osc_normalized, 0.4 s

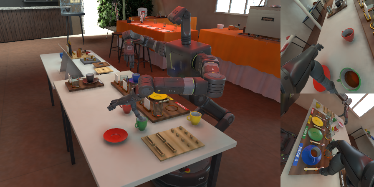R 302 -297 154, 0 0 -100, 36 93 0, 74, tips 14 2 124, 24 91 125, 6 92 126, -10 41 66, -21 39 59. L 591 265 80, 3 -4 -100, -50 86 -5, 96, tips 15 36 106, 21 -130 107, 4 -130 108, -13 -131 104, -31 -125 84. Base. Camera 976 1143 622, -42 -81 -40, -89 46 1

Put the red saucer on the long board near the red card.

[0.000, 0.000, 0.000, 0.000, 0.000, 0.000, -0.55, 0.000, 0.000, 0.000, 0.000, 0.000, 0.000, 0.000, 0.000, 0.000, 0.000, 0.000, 0.000, 0.000, 0.000, 0.000, 0.342, 0.219, -0.138, 0.017, -0.014, 0.344, -1.00, 0.000, 0.000, 0.000, 0.000, 0.000, 0.000, 0.000, 0.000, 0.000, 0.000, 0.000, 0.000, 0.000, 0.000, 0.000, 0.000, 0.000, 0.000]
